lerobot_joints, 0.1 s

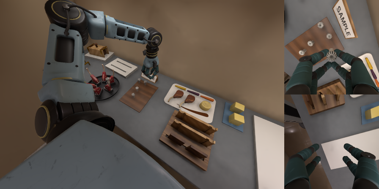R joints 119 75 -100 120 106 -102 55, 385 -296 218, 0 1 -100, 99 -14 0, 59, tips 19 -38 131, 19 38 131, -19 37 131, -19 -37 131. L joints -47 129 36 95 -65 71 4, 497 322 131, 1 0 -100, 92 -40 1, 10, tips 19 13 131, 19 -14 131, -19 -7 131, -19 6 131. Torso joints 716. Base. Head 41 52. Camera 111 49 529, 46 41 -79, 66 -75 0
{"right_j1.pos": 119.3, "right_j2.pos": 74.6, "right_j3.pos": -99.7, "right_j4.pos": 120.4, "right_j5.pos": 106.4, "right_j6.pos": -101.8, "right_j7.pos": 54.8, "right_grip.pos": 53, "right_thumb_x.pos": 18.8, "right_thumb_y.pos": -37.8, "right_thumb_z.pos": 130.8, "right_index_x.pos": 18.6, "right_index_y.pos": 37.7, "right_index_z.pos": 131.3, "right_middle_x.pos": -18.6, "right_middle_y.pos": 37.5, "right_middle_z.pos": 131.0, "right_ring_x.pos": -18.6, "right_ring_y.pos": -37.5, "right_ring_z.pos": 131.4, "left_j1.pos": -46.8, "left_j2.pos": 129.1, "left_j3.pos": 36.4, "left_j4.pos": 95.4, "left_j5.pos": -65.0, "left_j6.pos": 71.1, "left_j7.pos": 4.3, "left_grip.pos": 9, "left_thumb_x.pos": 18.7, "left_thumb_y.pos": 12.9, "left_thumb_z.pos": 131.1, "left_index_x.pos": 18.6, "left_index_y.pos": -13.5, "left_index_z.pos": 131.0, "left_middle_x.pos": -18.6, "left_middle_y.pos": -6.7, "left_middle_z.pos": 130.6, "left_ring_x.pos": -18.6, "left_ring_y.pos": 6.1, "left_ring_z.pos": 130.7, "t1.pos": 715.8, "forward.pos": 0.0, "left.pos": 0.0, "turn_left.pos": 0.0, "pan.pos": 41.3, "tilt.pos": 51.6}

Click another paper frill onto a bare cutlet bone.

{"right_j1.pos": 119.4, "right_j2.pos": 74.5, "right_j3.pos": -99.6, "right_j4.pos": 120.3, "right_j5.pos": 106.5, "right_j6.pos": -101.9, "right_j7.pos": 54.9, "right_grip.pos": 53, "right_thumb_x.pos": 18.8, "right_thumb_y.pos": -38.0, "right_thumb_z.pos": 130.8, "right_index_x.pos": 18.6, "right_index_y.pos": 38.0, "right_index_z.pos": 131.3, "right_middle_x.pos": -18.6, "right_middle_y.pos": 38.1, "right_middle_z.pos": 131.0, "right_ring_x.pos": -18.6, "right_ring_y.pos": -38.2, "right_ring_z.pos": 131.3, "left_j1.pos": -32.6, "left_j2.pos": 116.8, "left_j3.pos": 33.4, "left_j4.pos": 98.9, "left_j5.pos": -68.5, "left_j6.pos": 84.2, "left_j7.pos": -4.5, "left_grip.pos": 0, "left_thumb_x.pos": 18.7, "left_thumb_y.pos": 6.9, "left_thumb_z.pos": 129.1, "left_index_x.pos": 18.6, "left_index_y.pos": -4.5, "left_index_z.pos": 128.0, "left_middle_x.pos": -18.6, "left_middle_y.pos": 0.3, "left_middle_z.pos": 127.6, "left_ring_x.pos": -18.6, "left_ring_y.pos": -0.9, "left_ring_z.pos": 127.7, "t1.pos": 714.7, "forward.pos": 0.0, "left.pos": 0.0, "turn_left.pos": 0.0, "pan.pos": 41.2, "tilt.pos": 51.6}
